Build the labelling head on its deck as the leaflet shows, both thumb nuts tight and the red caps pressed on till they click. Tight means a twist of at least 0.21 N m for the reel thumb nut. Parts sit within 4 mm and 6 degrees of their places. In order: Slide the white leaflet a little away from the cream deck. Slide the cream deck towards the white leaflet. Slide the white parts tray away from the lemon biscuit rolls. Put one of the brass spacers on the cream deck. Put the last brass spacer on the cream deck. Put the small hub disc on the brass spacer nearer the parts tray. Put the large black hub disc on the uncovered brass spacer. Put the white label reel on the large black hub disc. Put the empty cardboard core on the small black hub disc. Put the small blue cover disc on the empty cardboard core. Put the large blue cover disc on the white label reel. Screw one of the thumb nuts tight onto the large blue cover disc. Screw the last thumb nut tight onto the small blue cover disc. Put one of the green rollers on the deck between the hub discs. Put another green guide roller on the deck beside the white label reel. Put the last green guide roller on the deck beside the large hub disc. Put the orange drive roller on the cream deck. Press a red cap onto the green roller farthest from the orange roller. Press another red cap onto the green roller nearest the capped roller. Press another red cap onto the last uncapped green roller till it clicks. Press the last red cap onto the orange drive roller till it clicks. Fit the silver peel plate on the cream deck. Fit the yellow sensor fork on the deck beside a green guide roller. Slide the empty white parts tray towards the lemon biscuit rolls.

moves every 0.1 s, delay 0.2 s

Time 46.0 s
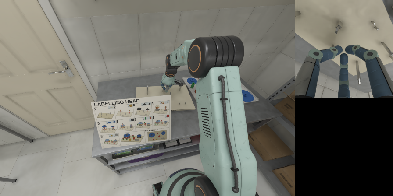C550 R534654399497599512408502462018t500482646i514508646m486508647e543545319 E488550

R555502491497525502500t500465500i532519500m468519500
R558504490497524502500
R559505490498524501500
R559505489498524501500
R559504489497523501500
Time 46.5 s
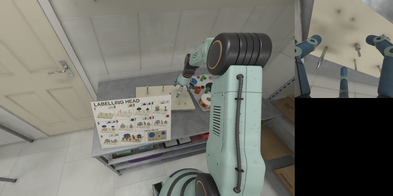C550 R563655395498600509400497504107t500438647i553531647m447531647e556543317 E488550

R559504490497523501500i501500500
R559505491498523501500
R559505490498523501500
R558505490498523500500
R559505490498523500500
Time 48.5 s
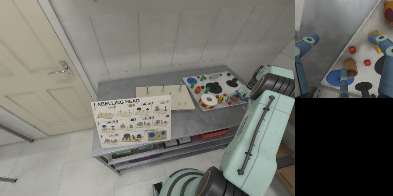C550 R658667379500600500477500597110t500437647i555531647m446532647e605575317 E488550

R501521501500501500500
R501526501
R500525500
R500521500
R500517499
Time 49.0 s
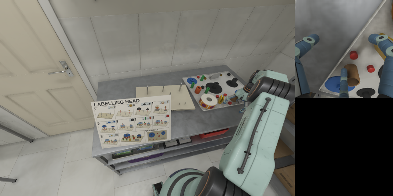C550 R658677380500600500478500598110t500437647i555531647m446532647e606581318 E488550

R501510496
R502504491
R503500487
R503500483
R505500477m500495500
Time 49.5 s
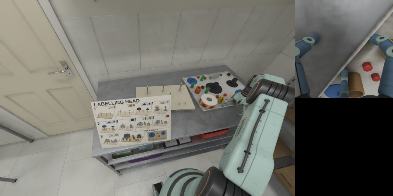C550 R659682376500600500478500598113t500437647i555536646m446536647e607581317 E488550

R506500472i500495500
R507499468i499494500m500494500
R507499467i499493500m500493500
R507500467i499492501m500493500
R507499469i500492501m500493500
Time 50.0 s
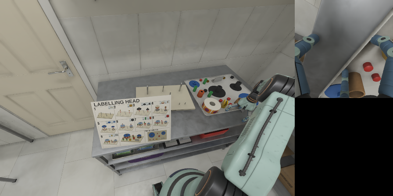C550 R661682363500600500478500598112t500437647i555535646m446534646e609572312 E488550

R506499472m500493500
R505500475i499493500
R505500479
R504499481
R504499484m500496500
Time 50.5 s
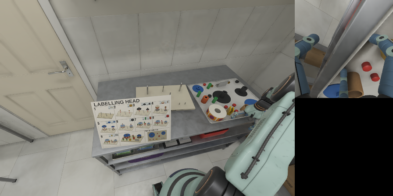C550 R664682350500600500478500598109t500437647i554531646m445531646e611566306 E488550

R503500488
R502500493i500495501
R501499496m500497501
hold
hold
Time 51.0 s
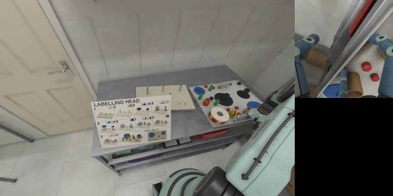C550 R666682345500600500478500598110t500437647i555531647m445531647e612564304 E488550

R500488500m500497500
R499475502
R497462503i499497500m500499500
R493457507t500506500i495501499m505500500
R480465519t500512500i489499499m511497500
R467478531t500511500i489498500
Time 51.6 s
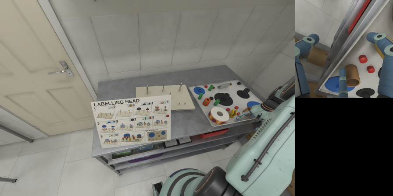C550 R665670347500600500478500598107t500437647i554527647m445528647e608556302 E488550

R459490538t500508500i489495500m510495500
R457496540t500505500i489494500m510495500
R457498539t500504500i490494500m510494500
R457498539t500507500i490494500m511494500
R457499540t500511500i490494500m511494500
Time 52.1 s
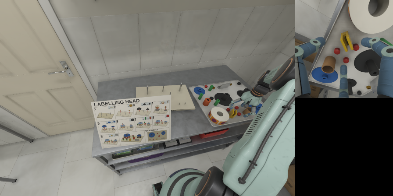C550 R645661364501600500478500598077t500451647i538522647m460523647e595552310 E488550

R456499541t500512500i490494500m511494500
R456498540t500512500i495497500m505497500
R456499539t500511500i496498500m505497500
R457499540t500507498i491495497m510494497
R457498540t500504500i498499500m502499500
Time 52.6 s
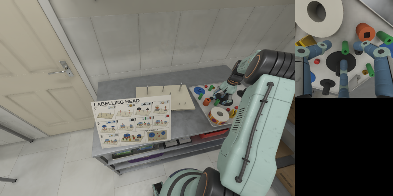C550 R621660386500600499478501598047t500467647i526515647m473515647e583556320 E488550

R457498540t500507498i491495497m510495497
R458499539t500501501i503502501m497502501
R459499537t500499501
R463499533
R468499529
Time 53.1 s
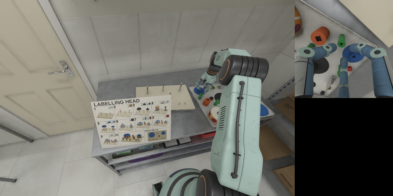C550 R597659407500600499478501598032t500475646i520512645m480512646e572568330 E488550

R474499525
R480499519
R485500514
R492500508
hold
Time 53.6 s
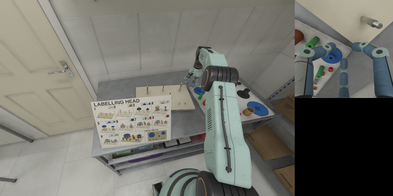C550 R582659420500600500478501598039t500473647i524514646m476514647e566582337 E488550

R500500500
hold
hold
B500498500
B500496500
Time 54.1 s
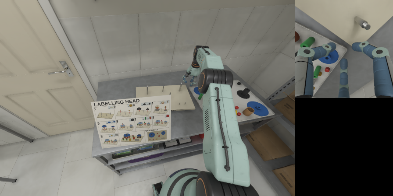C550 R580659422500600500478500598039t500473647i524514646m476514647e566583337 E488550

B500493500
B500489500
B500486500
B500483500
B500480500
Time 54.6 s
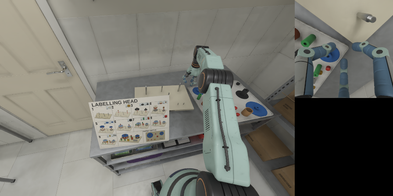C550 R581659422500600500478500598039t500473647i524514646m476514647e566583337 E488550

B500478500
B500475501
B500473501
B500471500
B500469500
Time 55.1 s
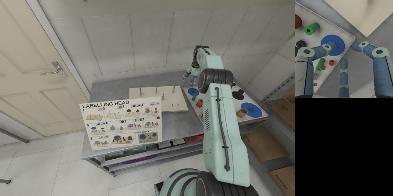C550 R581659422500600500478500598039t500473647i524514646m476514647e566583337 E488550

B500467500
B500465500
B500464500
B500463501
B500462501
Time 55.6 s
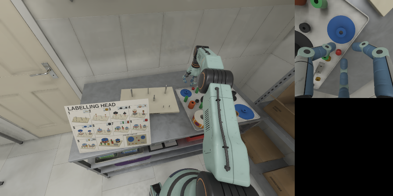C550 R580659422500600500478500598039t500473647i524514646m476514647e565583337 E488550

B500461500
B500461500
B500461500
B500461501
B500461501
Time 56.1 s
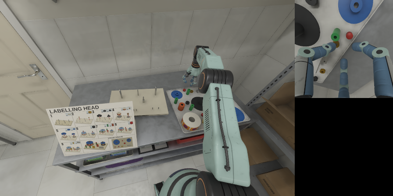C550 R580659422500600500478500598039t500473647i524514646m476514647e566583337 E488550

B500462500
B500463500
B500464500
B500465501
B501467501
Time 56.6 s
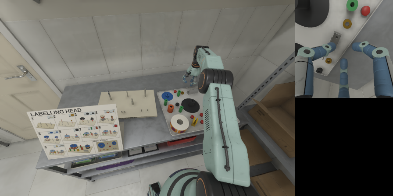C550 R580659422500600500478500598039t500473647i524514646m476514647e566583337 E488550

B501469500
B500470500
B500472500
R500500499 B500475500
B500478500
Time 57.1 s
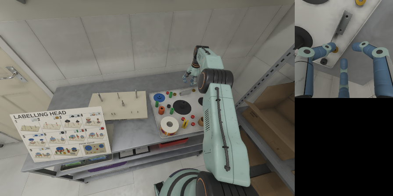C550 R580659422500600500478500598039t500473647i524514646m476514647e565583337 E488550

B500481500
B500483500
B500486500
B500489501
B500492500
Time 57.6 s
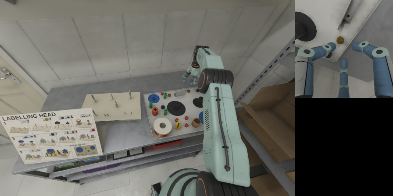C550 R580659422500600500478500598039t500473647i524514646m476514647e565583337 E488550

B500495500
hold
hold
R500501500
R504510499
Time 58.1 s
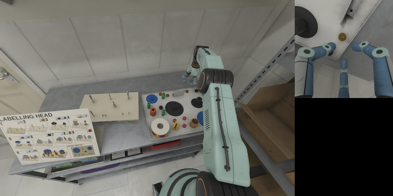C550 R580659422500600500478500598039t500473647i524514646m476514647e565583337 E488550

R508520498500501500500
R508525498
R505526499
R502523500
R501517500
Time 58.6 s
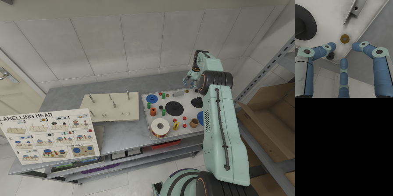C550 R583669421500600500479500598039t500473647i524514646m476514647e567587338 E488550

R501510500
R500503500
hold
hold
R497510500
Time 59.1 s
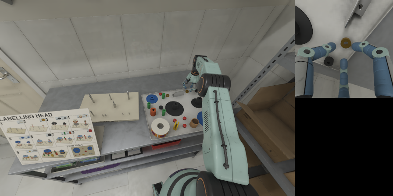C550 R584674421500600500479500598039t500473647i524514646m476514647e567589338 E488550

R495520501
R496522501
R499517501
R500509500
hold
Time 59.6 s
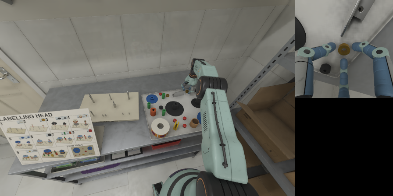C550 R582682421500600500479500598039t500473647i524514646m476514647e567595339 E488550

hold
R500501500
R500502500
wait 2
Rt500505500i496498500m504497500
hold
Rt500506500i496498500
Rt500505500i496498500m504498500
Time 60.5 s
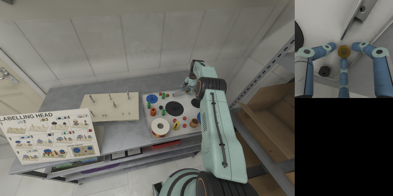C550 R582682421500600500479500598035t500475647i522513646m478513647e567595339 E488550

Rt500505500i496498500m504498500
Rt500505500i496497500m504498500
Rt500505500i499499500m501500500
Rt500503498i497498498m504498498
Rt500506497i492495496m508495496
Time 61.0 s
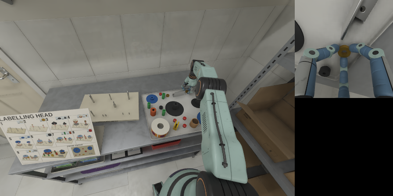C550 R582682421500600500479500598025t500481647i518511647m482510647e567595339 E488550

R500502501t500508496i488493494m512493494
Ri489494495m511493495
hold
Rm510494495
hold
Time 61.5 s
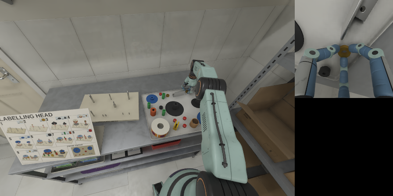C550 R582683421500600500479500598022t500482646i517510646m483510646e567595339 E488550

hold
R499488500
R497474500
R491462499
R481458497
R467461495
R454470493499499500500
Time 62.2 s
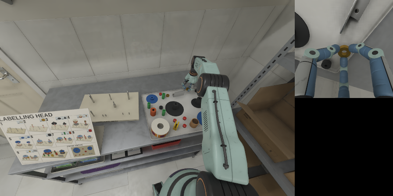C550 R579671421500600500479500598022t500482646i517510646m483510646e564583338 E488550

R446481492
R443488491
R442490491500499500500
R442490491
R442490491500499501500
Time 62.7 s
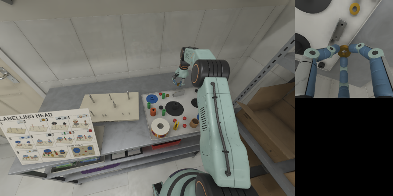C550 R553658416501600500478500598022t500482646i517510646m483510646e549567333 E488550

R442491492
R442491492
R442491491499499500500
R443491491
R443491491500499501500
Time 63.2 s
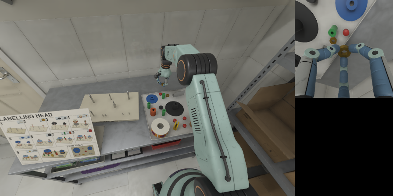C550 R521653411500600500477500597022t500482646i517510646m483510646e534563330 E488550

R442491491
R443490492500499500500
R446492492
R450492493
R458493494500499501500
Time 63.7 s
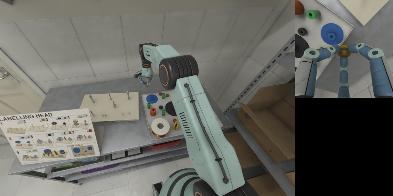C550 R489648406501600500475500597022t500482646i517510646m483510646e519566327 E488550

R465494495
R472496495
R479497497
R489499499
hold
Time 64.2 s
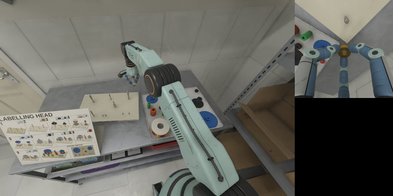C550 R469645403500600500474500597022t500482646i517510646m483510646e509574326 E488550

R500500500
hold
hold
B500502500
B500506500
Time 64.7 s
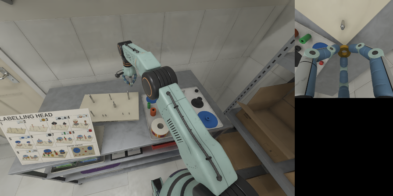C550 R468644402500600500474500597022t500482646i517510646m483510646e509575326 E488550

B500510500
B500514500
B500518500
B500522500
B500525501
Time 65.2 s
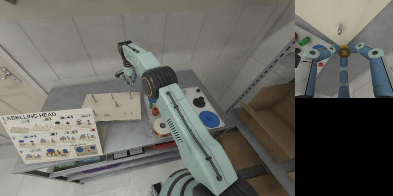C550 R467644402500600500474500597022t500482646i517510646m483510646e509575326 E488550

B500528501
Rt500508496i489496495 B500530500
B499533500
B499535500
B500536500
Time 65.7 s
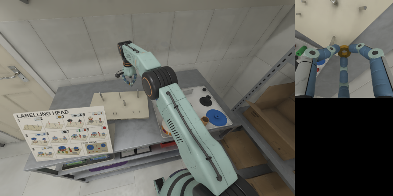C550 R468644402500600500474500597022t500482646i517511646m483510646e509575326 E488550

B500537500
B500538501
B500537501
B500537500
B500537500
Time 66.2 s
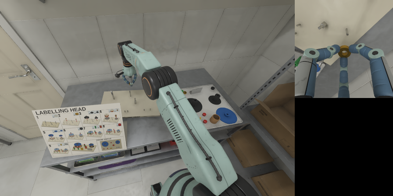C550 R468644402500600500474500597022t500482646i517511646m483510646e509574326 E488550

B500536501
Rt500507497i490494495 B500534501
B499531500
B499528500
B500526500
